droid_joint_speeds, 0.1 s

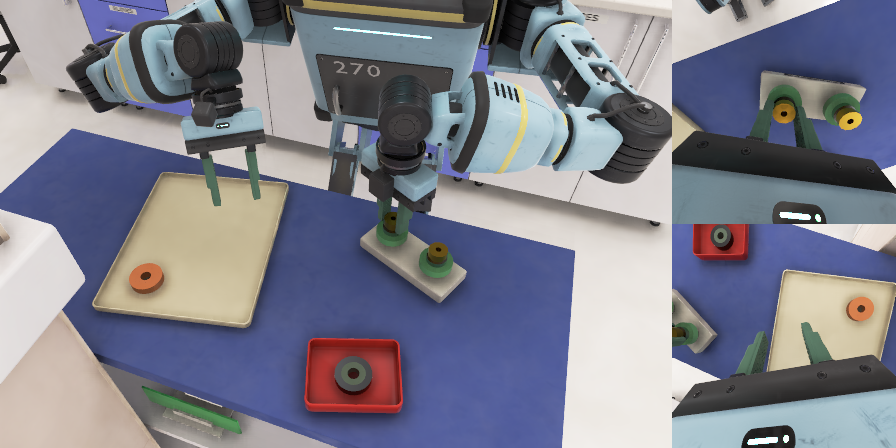R joints 99 43 -54 122 -109 97 43, 501 -163 139, 43 20 -88, 44 -90 0, 48. L joints 114 26 -80 109 -90 99 -134, 443 72 74, 0 0 -100, 60 80 0, 29. Torso joints 410. Base. Camera 1022 109 697, -65 -15 -74, -21 98 -1

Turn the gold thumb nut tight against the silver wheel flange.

[0.00, -0.01, 0.00, 0.00, 0.00, 0.00, 0.00, 0.56, -0.03, 0.03, 0.03, -0.01, 0.03, -0.03, -0.16, 0.79, 0.000, 0.000, 0.000, 0.00]
